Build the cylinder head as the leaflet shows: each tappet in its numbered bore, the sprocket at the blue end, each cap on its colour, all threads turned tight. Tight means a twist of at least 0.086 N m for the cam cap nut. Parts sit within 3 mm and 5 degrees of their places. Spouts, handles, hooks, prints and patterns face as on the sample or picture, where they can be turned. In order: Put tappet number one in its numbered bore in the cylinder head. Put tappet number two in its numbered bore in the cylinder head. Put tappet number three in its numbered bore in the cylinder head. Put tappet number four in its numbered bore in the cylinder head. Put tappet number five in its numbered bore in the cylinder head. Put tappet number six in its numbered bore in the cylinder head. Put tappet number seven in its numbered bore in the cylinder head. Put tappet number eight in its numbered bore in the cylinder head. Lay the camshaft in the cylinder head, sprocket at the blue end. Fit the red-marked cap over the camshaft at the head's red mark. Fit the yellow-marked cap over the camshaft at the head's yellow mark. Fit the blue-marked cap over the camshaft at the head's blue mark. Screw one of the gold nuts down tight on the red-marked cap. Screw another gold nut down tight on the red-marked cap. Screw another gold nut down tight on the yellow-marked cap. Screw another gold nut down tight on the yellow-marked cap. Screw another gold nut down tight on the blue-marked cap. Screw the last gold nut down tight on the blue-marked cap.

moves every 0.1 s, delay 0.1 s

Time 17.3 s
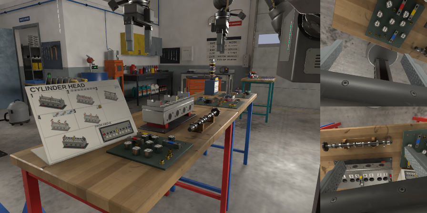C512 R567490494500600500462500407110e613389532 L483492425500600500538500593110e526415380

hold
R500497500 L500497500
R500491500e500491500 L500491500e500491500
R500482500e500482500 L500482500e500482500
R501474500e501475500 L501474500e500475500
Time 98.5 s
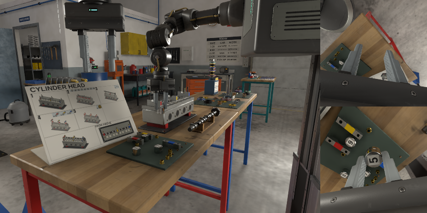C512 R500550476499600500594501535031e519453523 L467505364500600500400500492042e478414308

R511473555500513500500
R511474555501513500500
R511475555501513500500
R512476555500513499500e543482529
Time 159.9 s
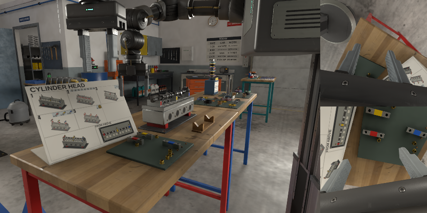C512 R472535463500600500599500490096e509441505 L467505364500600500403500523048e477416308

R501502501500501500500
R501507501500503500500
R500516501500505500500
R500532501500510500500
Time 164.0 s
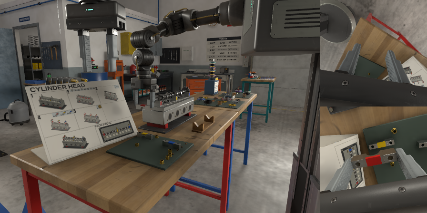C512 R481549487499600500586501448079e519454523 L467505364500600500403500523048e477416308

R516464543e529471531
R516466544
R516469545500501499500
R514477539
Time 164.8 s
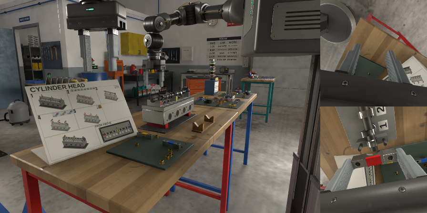C512 R491531515500600500585500448079e539439543 L467505364500600500403500523048e477416308

R501511504
hold
R501504501
hold
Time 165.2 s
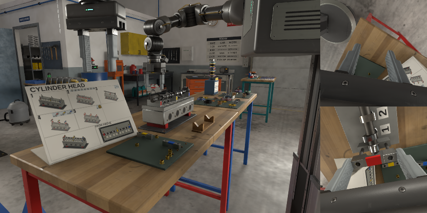C512 R491534516500600500585500448079e540441544 L467505364500600500403500523048e477416308

hold
hold
R500500500
R500502500
R500504500
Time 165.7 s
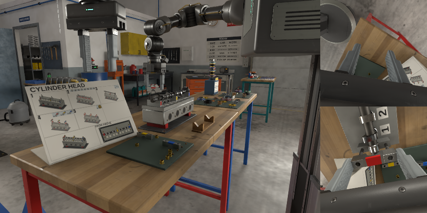C512 R492535516500600500585500448079e540442544 L467505364500600500403500523048e477416308

R500505500
R500505500
R500506500
R500506500
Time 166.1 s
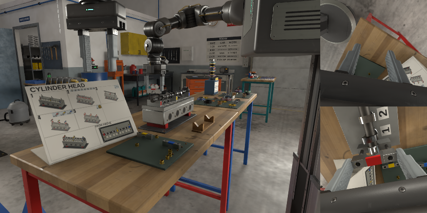C512 R492537517500600500585500448079e540443544 L467505364500600500403500523048e477416308

R500506500
R500506500
R500506500
R500506500
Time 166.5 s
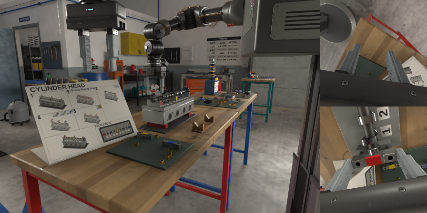C512 R492539516500600500585500448079e540444544 L467505364500600500403500523048e477416308

R500506500
R500506500
R500506500
R500506500
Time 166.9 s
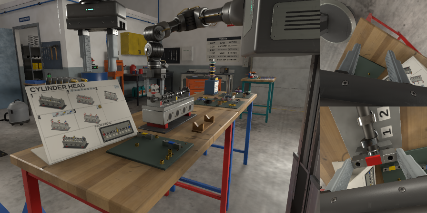C512 R492541517500600500585500448079e539446544 L467505364500600500403500523048e477416308

R500507500e499502500
R500507500e498500499
R500506500
R500506500
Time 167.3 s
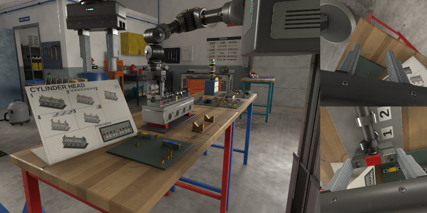C512 R492544517500600500585500448079e539447543 L467505364500600500403500523048e477416308

hold
R500502500
hold
hold
R500501500500500500516
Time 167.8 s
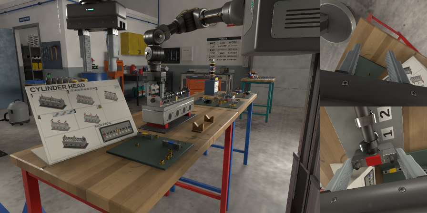C512 R492545516500600500585500448079e538448543 L467505364500600500403500523048e477416308

hold
hold
hold
R500496500
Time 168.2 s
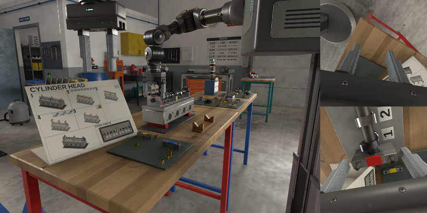C512 R492546516500600500585500448095e538448543 L467505364500600500403500523048e477416308

R500488499
R500480498
R499480496
R499484493
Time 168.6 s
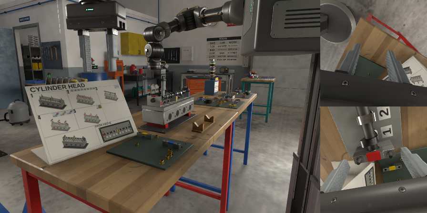C512 R491541516500600500585500448095e539446543 L467505364500600500403500523048e477416308

R498490489
R495495483
R492505471
R490513459
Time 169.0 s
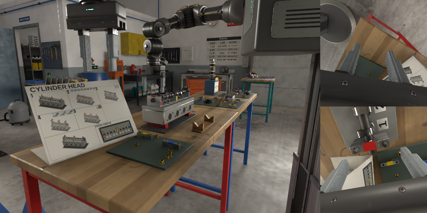C512 R490537511500600500585500448095e537443542 L467505364500600500403500523048e477416308

R488521452
R488526452e468517471
R488532456e470521468
R490537459
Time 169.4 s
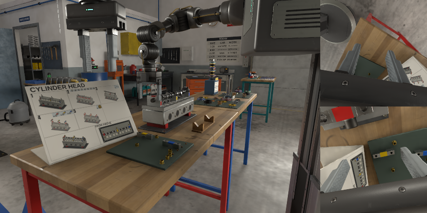C512 R486546494500600500585500448095e527449533 L467505364500600500403500523048e477416308

R492542465
R493545470
R495548479
R496546485
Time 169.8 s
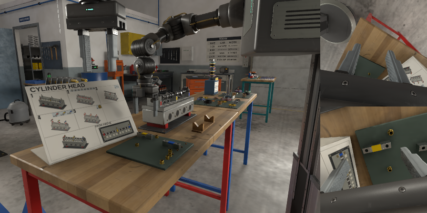C512 R482562481501600500585500448095e518460521 L467505364500600500403500523048e477416308

R498539492500499501500
R499527496
R500514500e499508495
Re499500498
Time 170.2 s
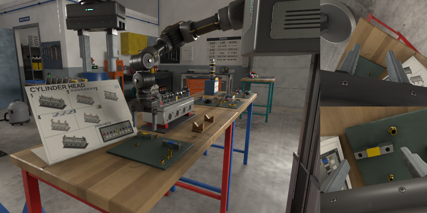C512 R481576478500600500586500448095e516471515 L467505364500600500403500523048e477416308

R500500500
hold
R500500500
R500504500
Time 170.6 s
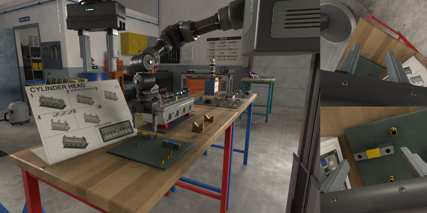C512 R482576478500600500586500448095e516471514 L467505364500600500403500523048e477416308

R500510500
R501514500
R501514500
R500511500
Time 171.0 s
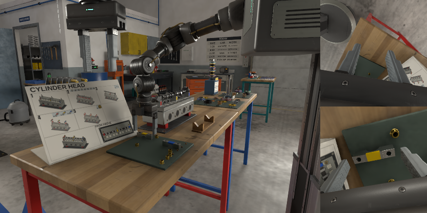C512 R482580478500600500586500449095e516473513 L467505364500600500403500523048e477416308

R500508500
hold
hold
hold
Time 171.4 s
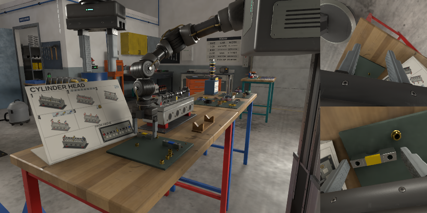C512 R482583478500600500586500448095e516476512 L467505364500600500403500523048e477416308

R500500501500500500460
R500500500500500500460
R500500500500500500460
R500500500500500500460
R500500500500500500490
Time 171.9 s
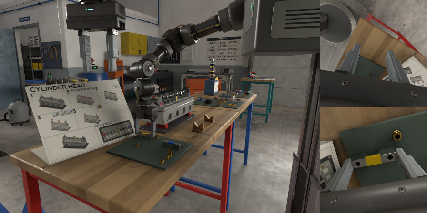C512 R482583478500600500586500448079e516476512 L467505364500600500403500523048e477416308

R500500500500500500490
R500497500500500500490
R500486500
R501472501
R502457504
R503447507e502462518
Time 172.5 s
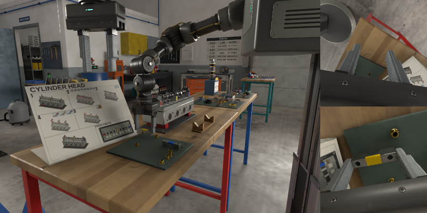C512 R482576478499600500586500448079e516473514 L467505364500600500403500523048e477416308

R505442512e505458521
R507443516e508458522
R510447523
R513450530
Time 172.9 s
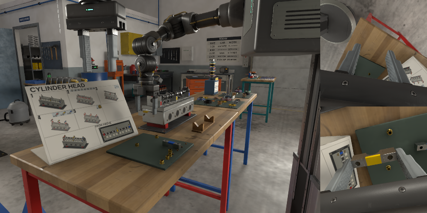C512 R484555483499600500586501448079e518458522 L467505364500600500403500523048e477416308

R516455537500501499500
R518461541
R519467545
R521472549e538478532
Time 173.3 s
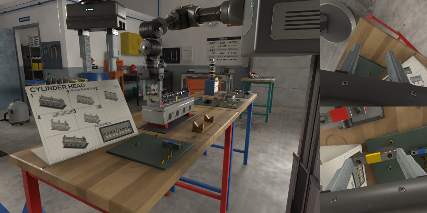C512 R490538497500600500585500448070e528446534 L467505364500600500403500523048e477416308

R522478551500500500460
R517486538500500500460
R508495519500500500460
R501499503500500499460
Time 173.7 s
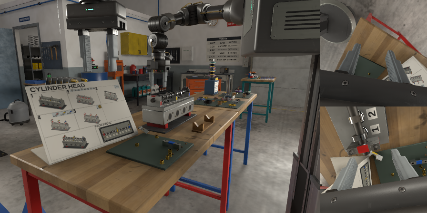C512 R497531513499600500585500448057e543440545 L467505364500600500403500523048e477416308

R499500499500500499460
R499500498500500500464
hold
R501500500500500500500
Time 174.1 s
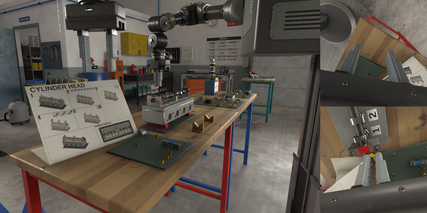C512 R497531513500600500585500448001e543439546 L466505364500600500403500523048e477416308

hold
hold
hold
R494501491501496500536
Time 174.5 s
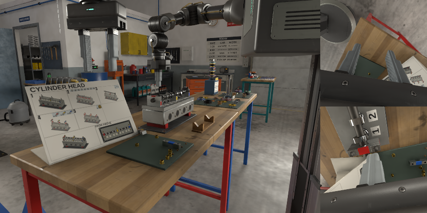C512 R497531513500600500585500448000e543439546 L467505364500600500403500523048e477416308

R489502482501491500500
R483507470503484500500
R479512465504479500500
R478519463504475500500
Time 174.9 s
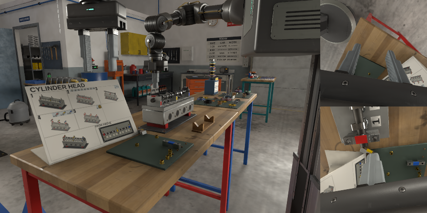C512 R493533506500600502592501460000e537440542 L467505364500600500403500523048e477416308

R481524467504472500500
R484529473505472500500e471513470
R487533477505471500500e473516469
R489536481505472500500e477518473
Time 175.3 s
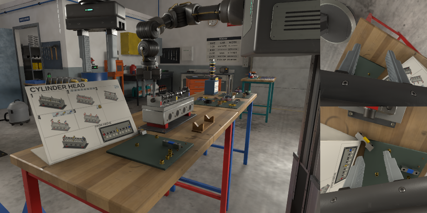C512 R485542494499600508600501495036e524444529 L467505364500600500403500523048e477416308

R491540483504472500500e481523475
R491545487504473501500
R492551490504474501500
R493549495503481501500
